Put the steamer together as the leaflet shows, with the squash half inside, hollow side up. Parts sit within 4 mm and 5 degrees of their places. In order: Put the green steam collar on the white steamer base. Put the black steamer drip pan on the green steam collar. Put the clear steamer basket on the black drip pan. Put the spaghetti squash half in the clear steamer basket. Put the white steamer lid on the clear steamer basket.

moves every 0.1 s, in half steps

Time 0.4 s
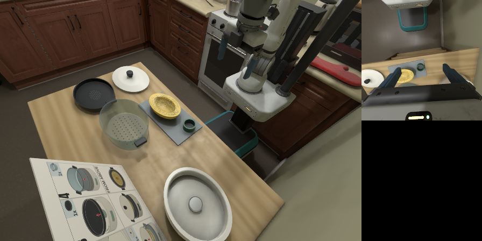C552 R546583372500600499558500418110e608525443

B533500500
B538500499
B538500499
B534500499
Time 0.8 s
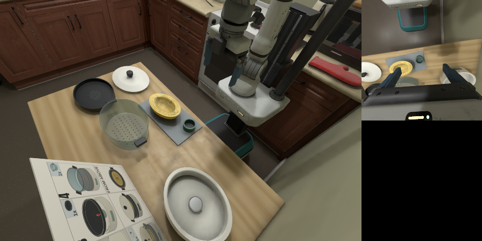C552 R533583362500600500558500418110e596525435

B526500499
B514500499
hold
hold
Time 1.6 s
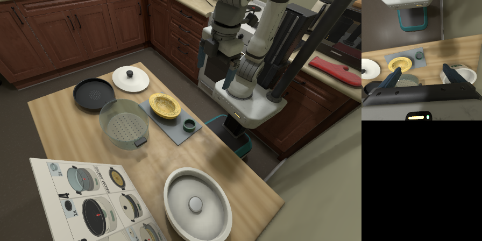C552 R529583359500600500557500418110e590525430

R489538498500518500500
R485550497500528500500
R485552499500534500500
R485552499500536500500
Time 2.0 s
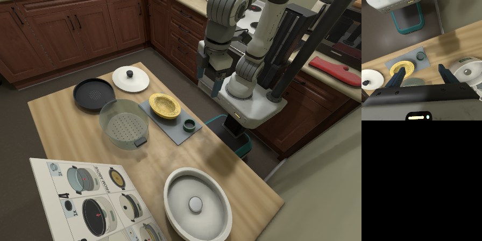C552 R526594359500600500538500407083e588525429

R485550499500538500500
R485550499500538500500
R485548499500538502500
R485548499500536502500
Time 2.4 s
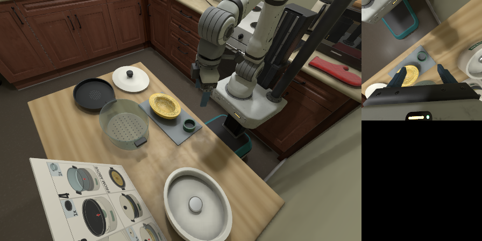C552 R523605359500600500510500401082e585526426

R485552499500536500500
R485558499500536500500
R485562499500534500500
R487554498500520500500
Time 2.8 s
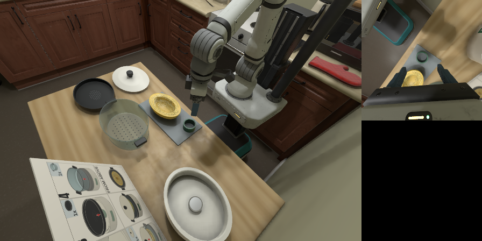C552 R520616358500600500487500401082e581527422

R490544500498508500500
R494530499
R496518501
R498508500
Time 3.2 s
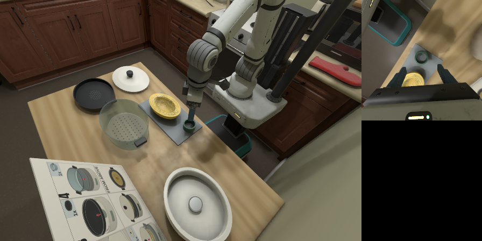C552 R518624358500600500483500401082e578528420

R500504500
hold
hold
hold
R500522502
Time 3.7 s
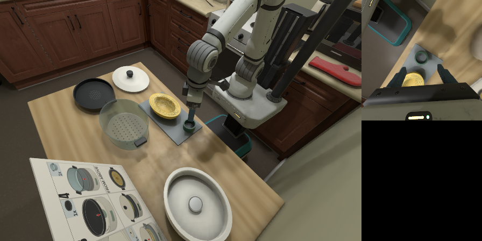C552 R518624358500600500483500401082e578528420

R500544502
R500562500
R500566500
R500570502
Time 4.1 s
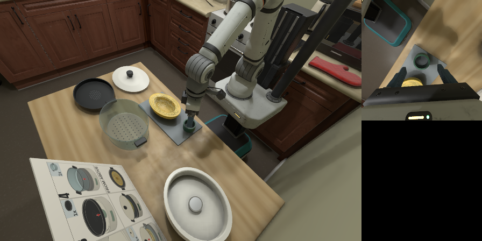C552 R518636359500600500483500401082e575530416

R500566502
R500556500
R500540500
R500524500
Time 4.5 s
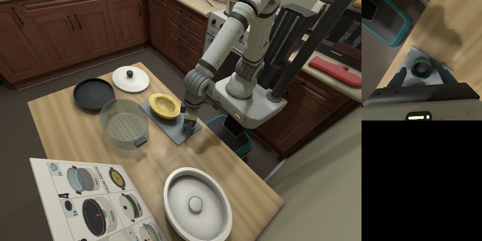C552 R518648359500600500483500401082e570532411

R500514500
R500508500
hold
hold
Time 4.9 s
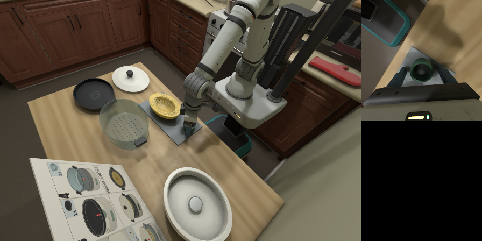C552 R518651359500600500483500401082e569533410

R500500500
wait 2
R500500500500500500460
R500500500500500500460
R500500500500500500460
R500498502500500500460
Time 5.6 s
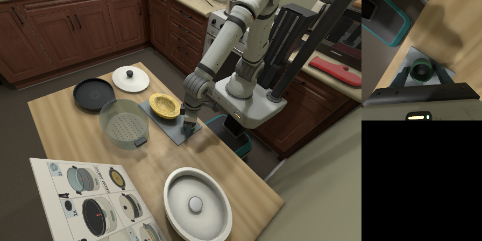C552 R518651359500600500483500401067e569533410

R500498502500500500460
R500500500500500500460
R502500500500500500460
R502500500500500500490
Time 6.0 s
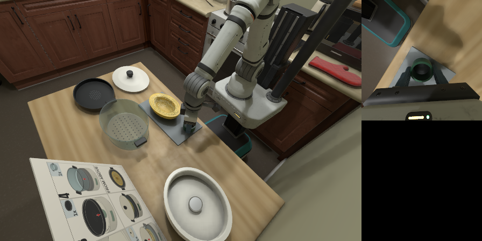C552 R518651359500600500483500401054e569533410

R500498500500500500490
R500480500500500500490
R500462500
R500454500
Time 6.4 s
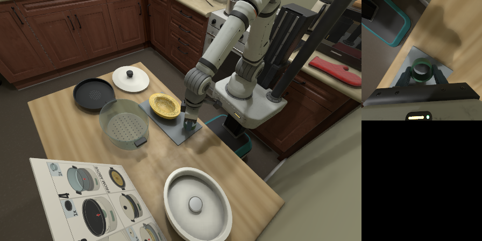C552 R518646359500600500483500401054e571532412

R500460500
R500472500
R500484500
R500490500
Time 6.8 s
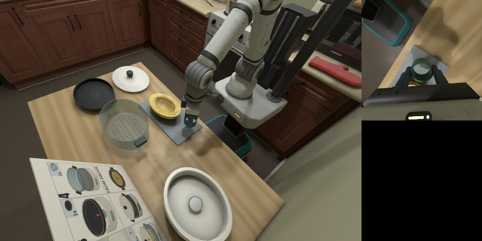C552 R518640359500600500483500401054e573530414

R500494500
hold
hold
hold
R501478494500504500500
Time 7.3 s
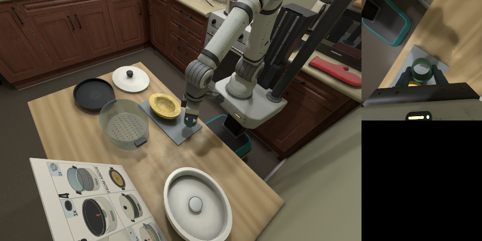C552 R518639359500600500483500401054e574530415

R502456481500508500500
R503446455500514500500
R502448428500520500500
R502460408500524500500
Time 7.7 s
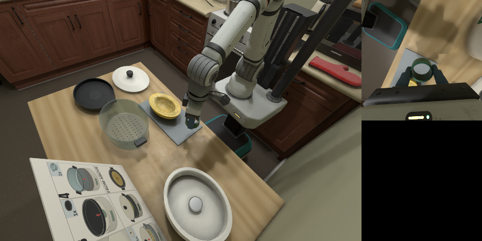C552 R519629349500600500473500404054e575530413

R505470399500526500500
R504478397500528500500
R504484397498530500500
R504488395498530500500
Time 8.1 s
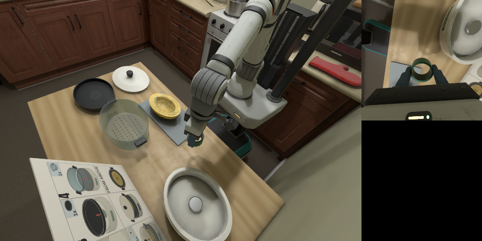C552 R519624325500600500451500413054e570536400

R506492395500530500500
R506496393500530500500
R504500395498528500500
R504506395498526500500
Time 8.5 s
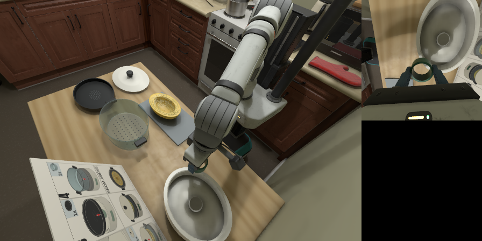C552 R520623301500600500433500426054e566547383

R504512397498524500500
R504526404498522500500
R504536416498518500500
R503538440
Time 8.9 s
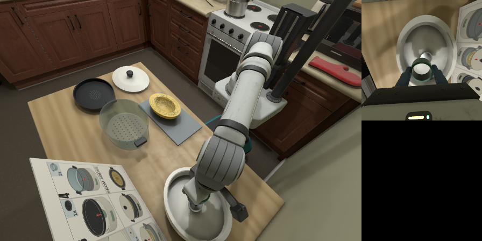C552 R521629282500600500423500437054e563564367

R500534469
R500524490
R501514496
R500508498
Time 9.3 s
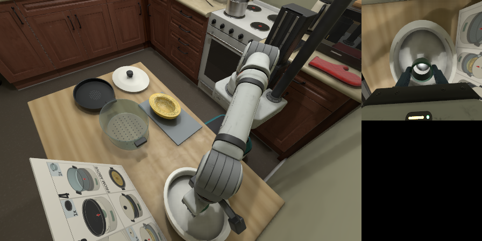C552 R521634279500600500423500436054e562569363

R500506500
hold
hold
hold
R496514501
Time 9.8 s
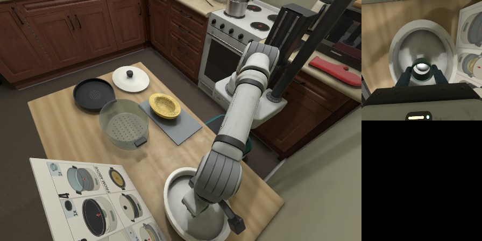C552 R521635279500600500423500436054e562569363

R492528500
R492530500
R498522500
R500514500
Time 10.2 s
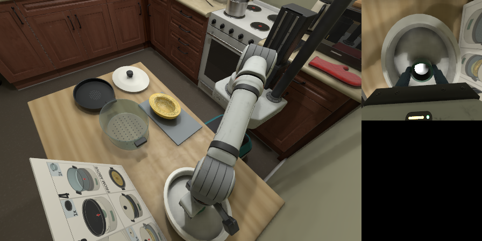C552 R520640279500600500423500436054e561571362

R500508500
R500506500
hold
hold
R500500500500500500516
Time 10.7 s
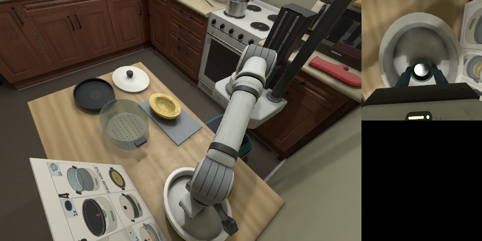C552 R520642279500600500423500436054e561571362

hold
hold
hold
R500500502
